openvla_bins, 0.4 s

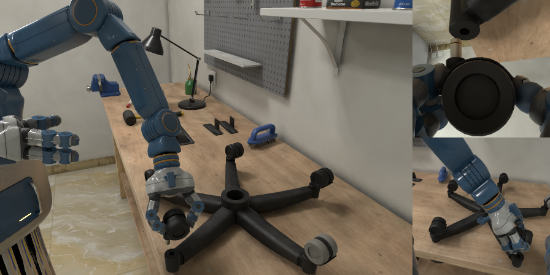R -277 -7 580, 81 -7 58, 56 37 -74, 115, tips 0 -72 116, 15 70 117, -15 70 117. L -66 182 674, 19 95 -27, 97 -13 23, 41, tips 0 31 114, 16 -33 117, -16 -32 117. Camera 1447, -1 -92 -40

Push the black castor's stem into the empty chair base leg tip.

128 128 128 128 128 128 255 128 128 128 128 128 128 128 128 128 134 142 128 123 129 127 58 128 128 128 128 128 128 128 128 128
